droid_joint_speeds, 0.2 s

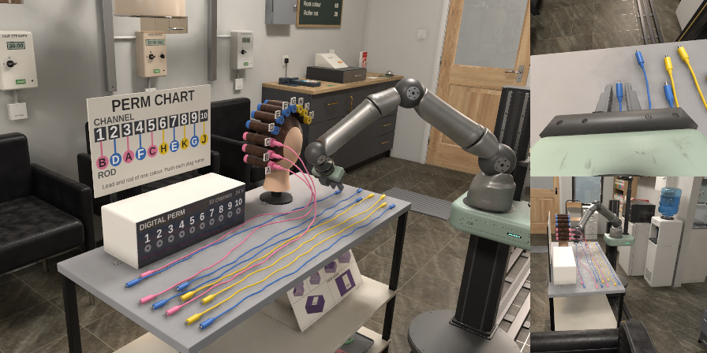R joints 58 51 11 81 -40 86 -31, 266 -473 832, -71 1 -71, 0 100 1, 22. Torso joints 438. Base. Camera 1755 364 1429, -74 -59 -32, -63 77 4

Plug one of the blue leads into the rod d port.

[0.01, 0.05, -0.02, 0.03, -0.01, -0.08, 0.03, 0.80, 0.000, 0.000, 0.000, 0.00]
